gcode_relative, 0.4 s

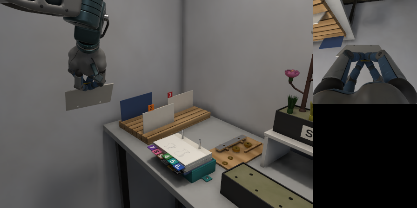R 628 224 252, 10 57 -82, -62 68 39, 3, tips 0 -10 156, 11 0 157, 0 11 156, -11 0 157. Base. Camera 359 -506 471, 56 75 -37, 79 -61 -2

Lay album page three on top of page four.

G91 G1 X29.6 Y-56.7 Z-21.1 A6.9 B-5.8 C-20.3 S0.0
M100 (thumb) 0.0 -1.0 0.1
